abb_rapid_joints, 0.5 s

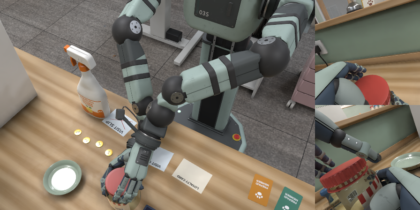R joints 85 -2 40 61 7 59 46, 705 10 48, 76 61 -22, 63 -77 4, 81, tips 14 -12 103, 18 87 105, 3 83 106, -10 82 103. L joints 99 6 66 63 43 26 8, 707 9 116, 36 -44 -82, -85 -52 -9, 81, tips 14 17 100, 18 -94 102, 3 -94 103, -11 -95 100. Torso joints 753. Camera 925 256 803, -54 -32 -78, -51 86 -1
T_ROB_R: MoveAbsJ [85.0,-2.4,40.1,61.0,6.6,58.7,46.0], vmax, fine, tool0;
T_ROB_R: g_MoveTo 80.6;
T_ROB_R: Set_thumb [14.3,-11.7,102.7];
T_ROB_R: Set_index [18.0,87.0,104.9];
T_ROB_R: Set_middle [3.5,82.8,106.0];
T_ROB_R: Set_ring [-10.2,82.1,103.0];
T_ROB_L: MoveAbsJ [98.8,6.2,65.8,63.4,42.8,26.2,7.7], vmax, fine, tool0;
T_ROB_L: g_MoveTo 80.6;
T_ROB_L: Set_thumb [13.6,17.3,100.2];
T_ROB_L: Set_index [17.7,-93.9,101.9];
T_ROB_L: Set_middle [3.0,-94.4,102.8];
T_ROB_L: Set_ring [-10.8,-94.7,99.7];
Set_torso [753.4];

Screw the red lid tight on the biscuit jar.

T_ROB_R: MoveAbsJ [84.9,-2.4,40.1,60.7,6.5,58.4,46.1], vmax, fine, tool0;
T_ROB_R: g_MoveTo 69.5;
T_ROB_R: Set_thumb [9.8,12.5,105.3];
T_ROB_R: Set_index [17.4,65.2,108.6];
T_ROB_R: Set_middle [4.2,70.4,106.0];
T_ROB_R: Set_ring [-10.2,74.3,103.9];
T_ROB_L: MoveAbsJ [93.5,-15.4,72.6,27.7,64.2,27.9,16.0], vmax, fine, tool0;
T_ROB_L: Set_thumb [12.9,14.8,100.9];
T_ROB_L: Set_index [17.8,-93.9,102.0];
T_ROB_L: Set_middle [3.0,-93.7,102.8];
T_ROB_L: Set_ring [-10.3,-95.2,99.7];
